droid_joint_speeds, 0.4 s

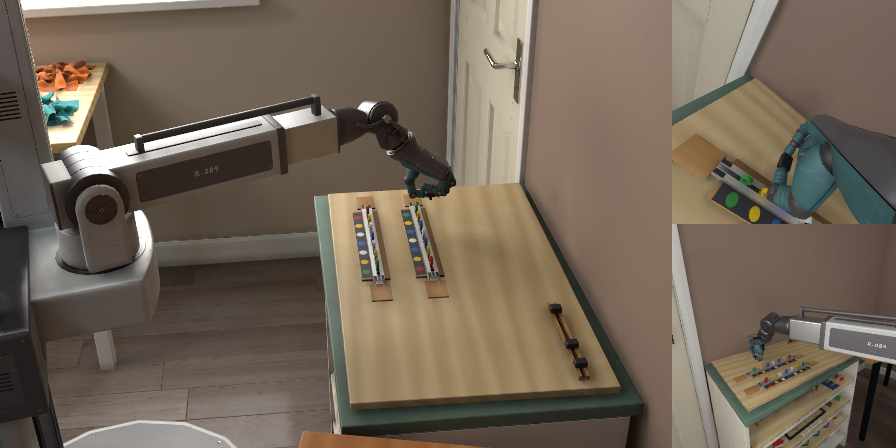R joints -9 91 94 -16 -57 29, 730 81 853, 1 1 -100, 97 -25 1, 3, tips 18 31 104, 18 63 105, 7 35 82, -9 30 74, -18 31 67. Torso joints 543. Base. Camera 72 -1527 1793, 23 84 -50, 96 -29 -3

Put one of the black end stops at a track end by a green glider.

[-0.25, -0.10, 0.008, -0.16, 0.01, 0.33, 0.98, -0.001, -0.003, 0.001, 0.000, 0.000, 0.000, 0.000, 0.000, 0.003, 0.001, 0.003, 0.001, -0.001, 0.002, 0.002, 0.000, 0.000, 0.000, 0.000]
